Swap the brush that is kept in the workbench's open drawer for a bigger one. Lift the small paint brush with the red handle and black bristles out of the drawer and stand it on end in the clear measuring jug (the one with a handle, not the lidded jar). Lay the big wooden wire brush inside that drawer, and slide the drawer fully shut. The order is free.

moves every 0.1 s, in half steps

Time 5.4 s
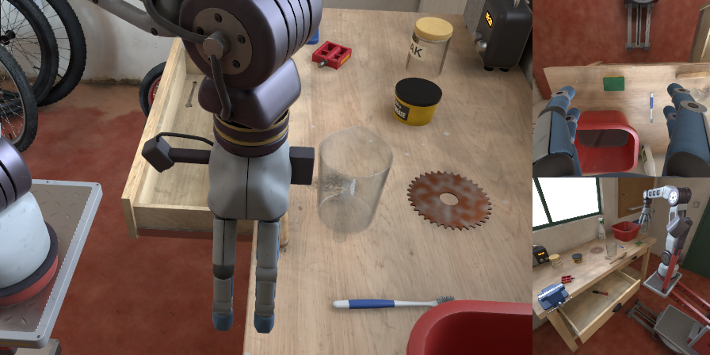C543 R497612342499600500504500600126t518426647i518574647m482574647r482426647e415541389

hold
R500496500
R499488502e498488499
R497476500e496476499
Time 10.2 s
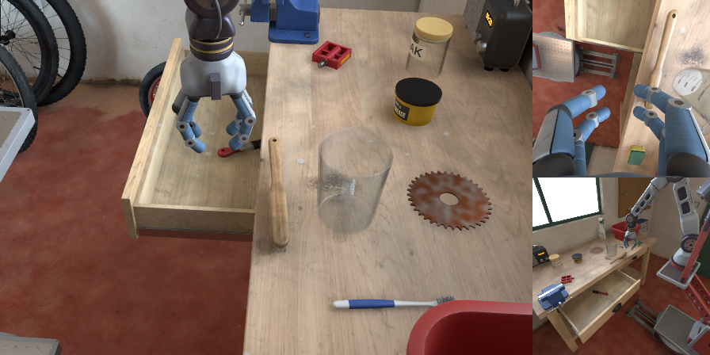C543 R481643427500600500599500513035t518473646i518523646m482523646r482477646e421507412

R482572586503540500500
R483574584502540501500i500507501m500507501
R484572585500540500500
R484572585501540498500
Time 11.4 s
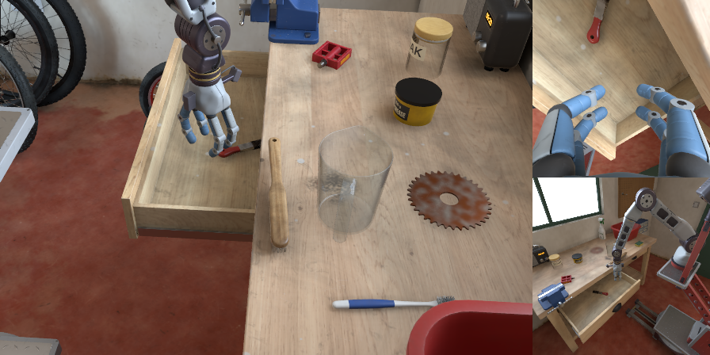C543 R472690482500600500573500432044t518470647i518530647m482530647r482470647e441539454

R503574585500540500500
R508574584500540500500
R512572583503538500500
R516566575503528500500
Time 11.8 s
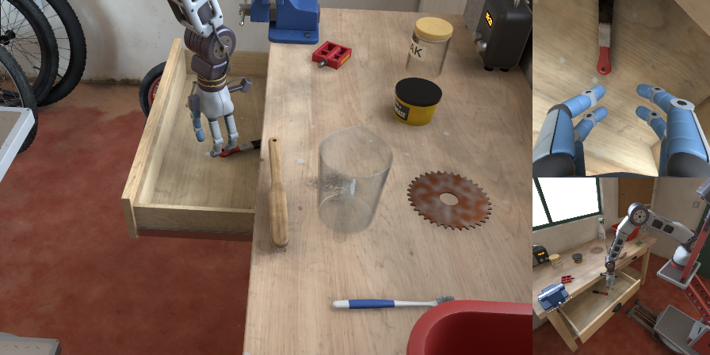C543 R474706499500600500551500414044t518470647i518530647m482530647r482470647e442557468

R517558561501518498500
R516546547501508498500
R513536529
R508520512
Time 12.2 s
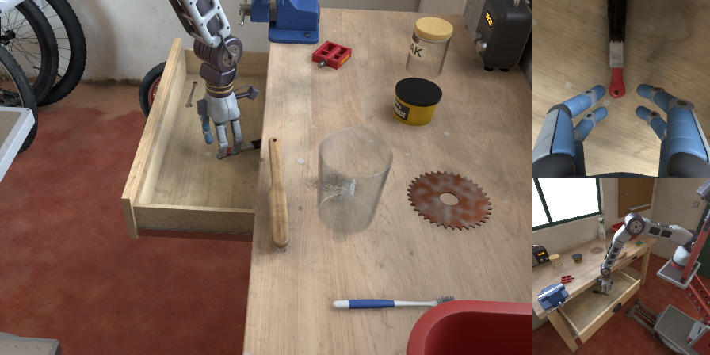C543 R477715508500600500547500412044t518470647i518530647m482530647r482470647e444569474

hold
hold
R500500500
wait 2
R499502502
R497506503500502500500
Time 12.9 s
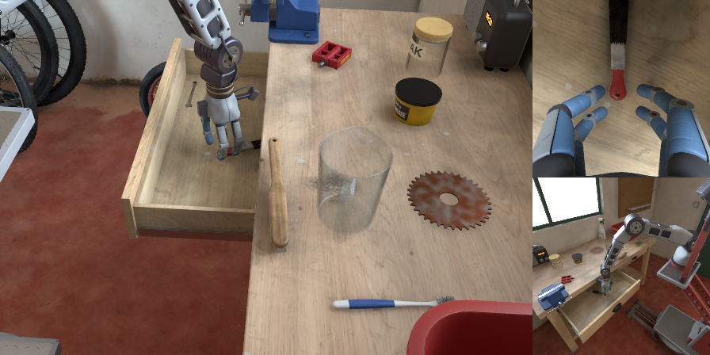C543 R477716508500600500547500412044t518470647i518530647m482530647r482470647e444570474

R496508505500504500500
R498510506500506500500
R498510506500506500500
R496510505500504500500
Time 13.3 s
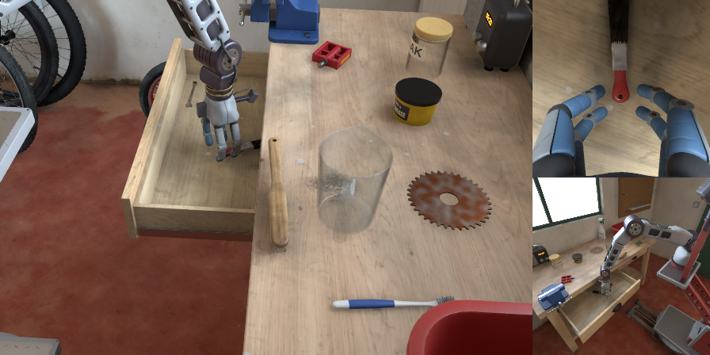C543 R476718509500600500543500410044t518470647i518530647m482530647r482470647e444572475

R497510503500502500500t500501500i500499500m500499500r500501500
R499512502500502500500t500505499i500494499m500494499r500506499
R500512500t500502500i500499500m500499500r500502500
R500512500t500502500i500498500m500498500r500503500
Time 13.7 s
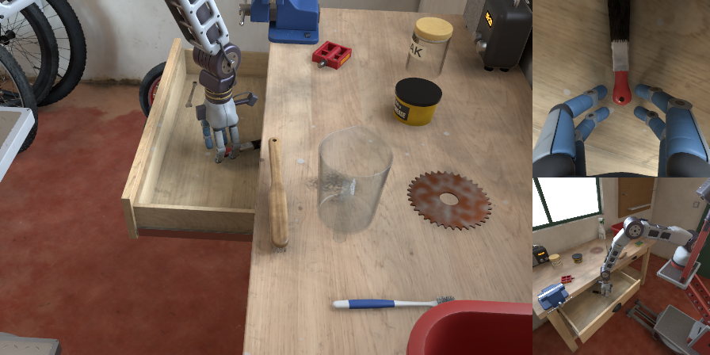C543 R476720509500600500542500409038t518473646i518527646m482527646r482473647e444574476

R500512500r500499500
R500512500
R500510500
R500500500t500499500
hold
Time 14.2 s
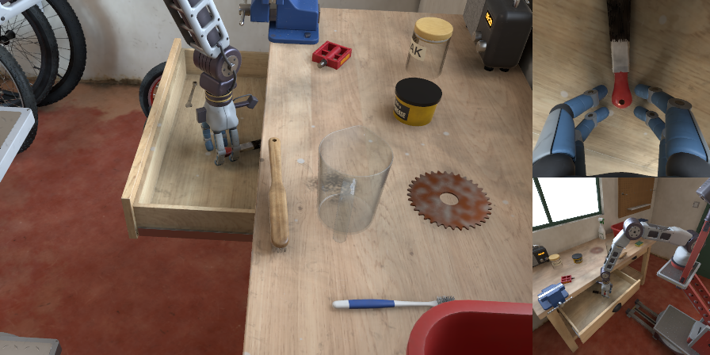C543 R476722510500600500542500409038t518473647i518527646m482527646r482473646e444576476

Ri500501500m500501500
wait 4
Rt500504500i500496500m500497500r500503500
R501502498500498500500t500507500i500493500m500493500r500507500
Rt500510500i500490500m500490500r500510500
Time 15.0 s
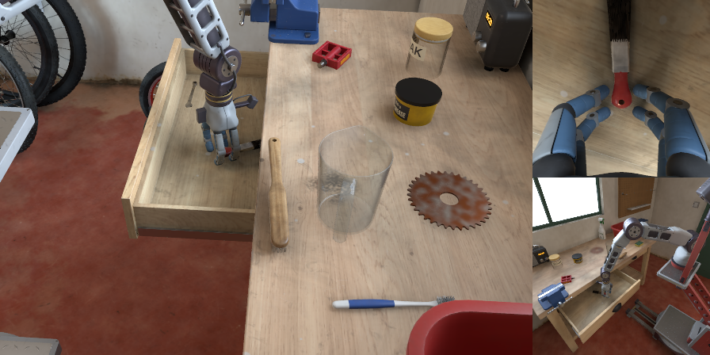C543 R476722509500600500543500410029t518478647i518523646m482523646r482477646e444576476

Rt500504500
Rt500504499i500494499m500495499r500505499
Rt500506497i500490496m500493497r500508497
Rt500507497m500493497r500507497
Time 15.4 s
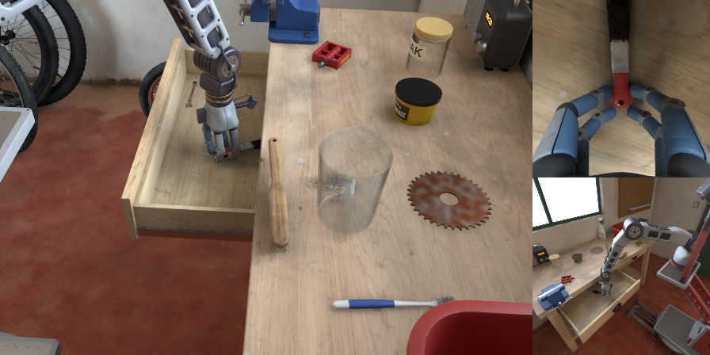C543 R476722509500600500543500410022t518481646i518519646m482515644r482486645e444576476

Rt500508498i500489497m500493498r500507498
R500498500t500505499i500495499m500501501r500499501
R498488499t500504500m500504502r500496502
R498474499i500495499
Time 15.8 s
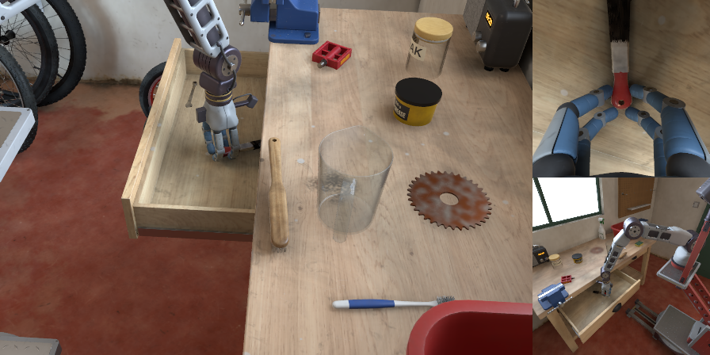C543 R476720509500600500543500410022t518481647i518520646m482514645r482486645e444575476

R500454500t500504499
R500442500r500499500
R500444500
R500456500
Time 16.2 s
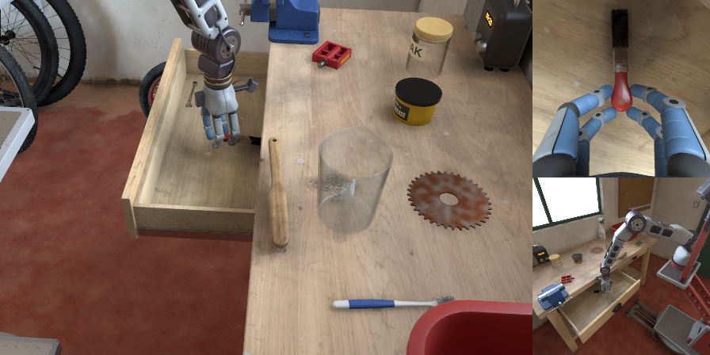C543 R476709509500600500543500410022t518482647i518520647m482515645r482485645e442566474

R500474500t500504498i500492497m500499499r500502499
Rt500505498i500491497m500497499r500503499
Rt500506498i500490497m500496499r500504499
Rt500507498m500496499r500504499
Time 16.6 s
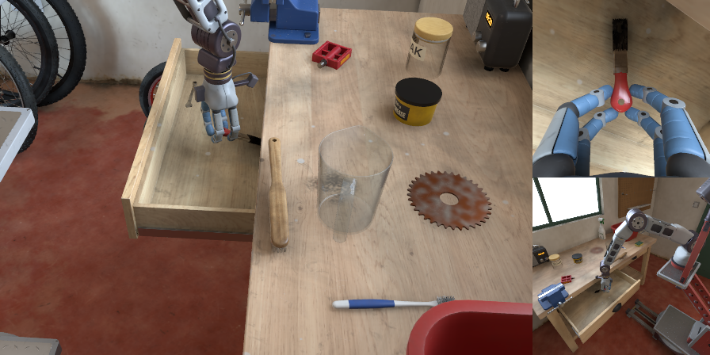C543 R476707509500600500543500410021t518482647i518519646m482512644r482488644e441564473

Rt500510496i500486495m500494497r500506497
Rt500516493i500477490m500486493r500514493
Rt500520491i500471487m500482491r500518491
R493488496i500471486r500514493
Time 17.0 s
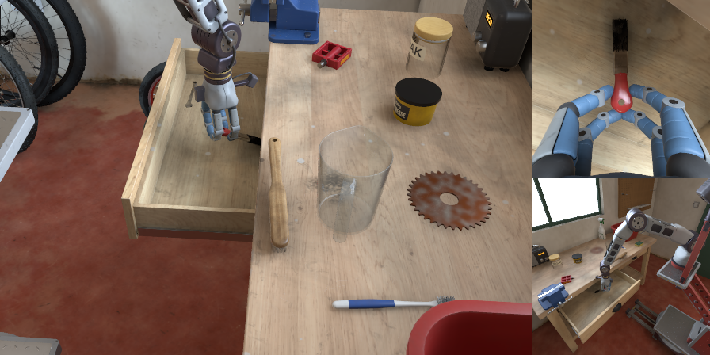C543 R476707509500600500543500410019t518483646i518518646m482506641r482495641e441564473

R481472492t500521491i500470486m500485493r500515493
R464450481500494500500
R454434470500488500500
R455420458500484500500
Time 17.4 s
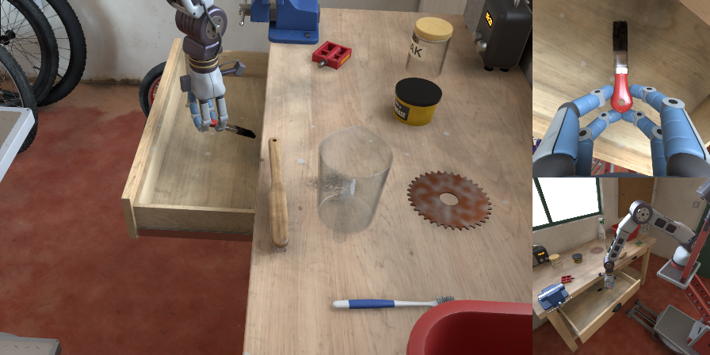C543 R468696504501600500548500412019t518483646i518518646m482505642r482495642e437553470

R464414450499484502500
R482408444497484503500
R500408440497482503500
R515410437497482503500
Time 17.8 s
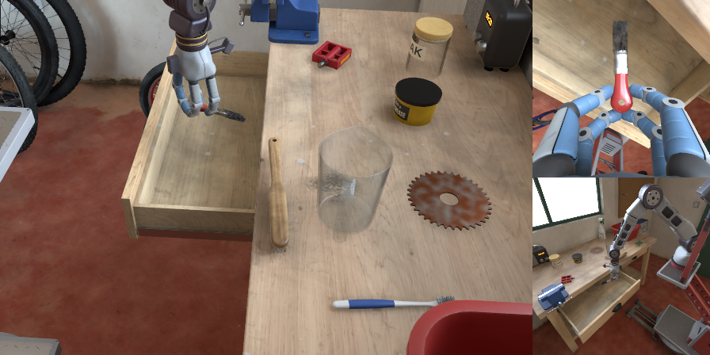C543 R465677492499600500559500419019t518483646i518518646m482505642r482495642e431535460

R528412438496484505500
R539416439496484505500
R547418440496482505500
R554422441496482502500
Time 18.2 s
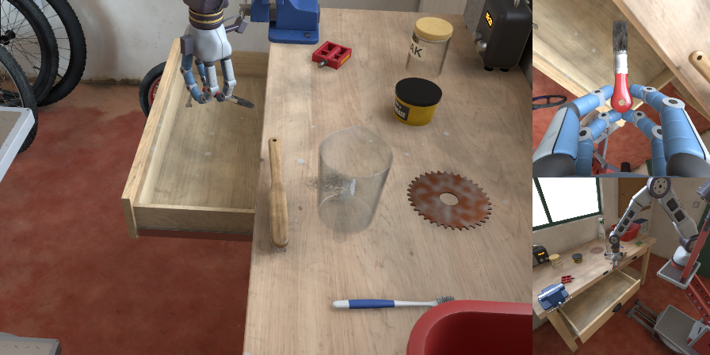C543 R474659479496600497568500427019t518483646i518518646m482505642r482495642e429523446

R558424442496484502500
R563428443496484502500
R564428444496484502500
R568430445496482502500
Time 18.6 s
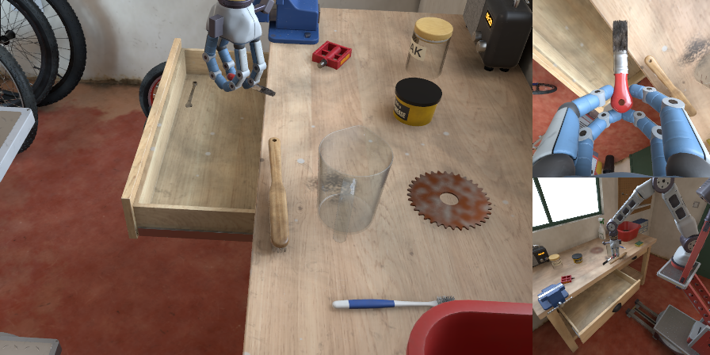C543 R487643467496600494577500436019t518483646i518518646m482505642r482495642e429518436

R570434446496482505500
R573436446495484503500
R572436443496484502500
R574438444496484502500
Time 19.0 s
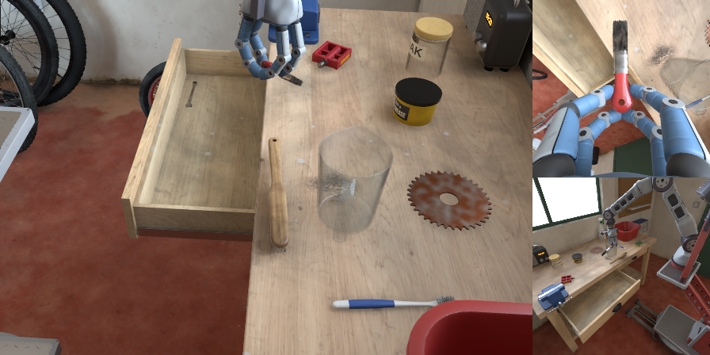C543 R503630456494599491584500446019t518483646i518518646m482505642r482495642e432518429

R574442444496482502500
R577444444496482502500
R577444441496484502500
R578450440496484502500
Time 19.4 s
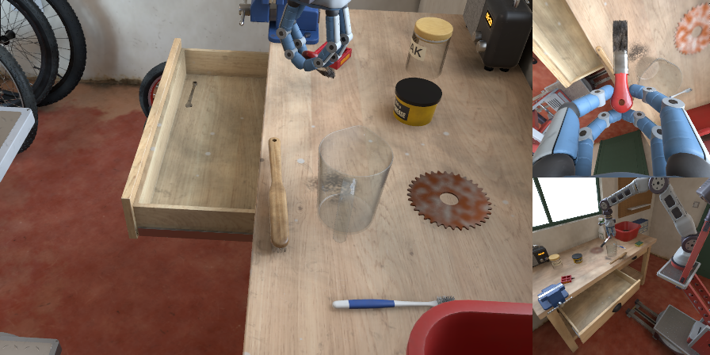C543 R519618444493599488590501457019t518483646i518518646m482505642r482495642e438521424

R576456438496484499500
R576468436496484499500
R569482438496484502500
R552502449496488502500
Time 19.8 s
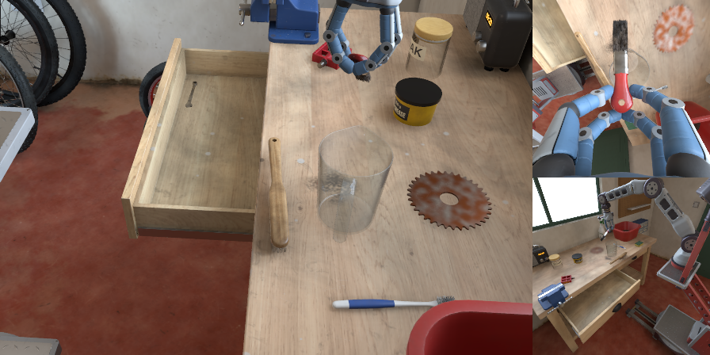C543 R535612431494599485594501467019t518483646i518518646m482505642r482495642e447528420

R532512467497492500500
R514510483498496499500
hold
R500500500
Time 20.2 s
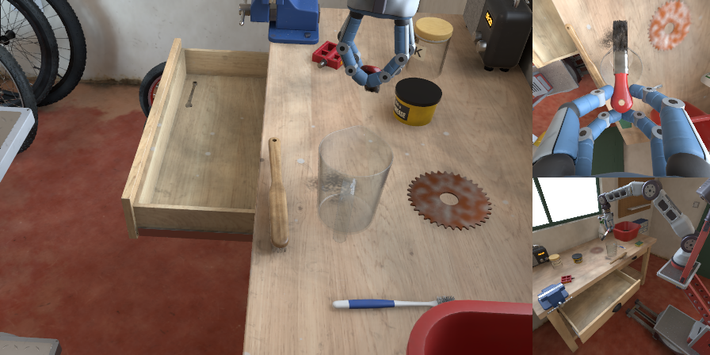C543 R538614428495598483595500470019t518483646i518518646m482505642r482495642e451531418

hold
hold
hold
R495500488493500502500
R490500474485500506500
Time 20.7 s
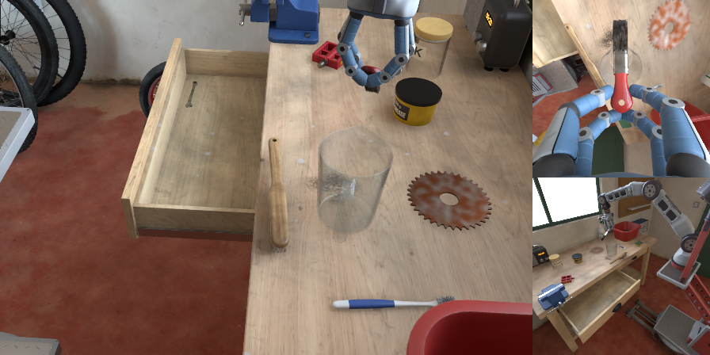C543 R538614427494598482595500470019t518483646i518518646m482505642r482495642e451531418

R486500460475500508500
R482502452470500509500
R479506447466500511500
R481510448464500512500
